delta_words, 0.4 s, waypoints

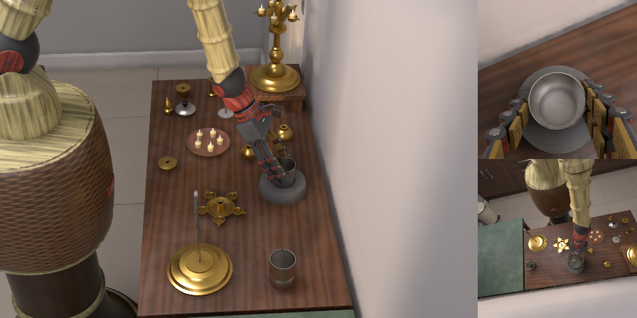R 119 1132 1244, 50 85 -19, -34 -1 -94, 58. Camera 1980, 0 66 75, 100 -1 0

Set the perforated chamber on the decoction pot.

R left 1 tipaway 0 open 24
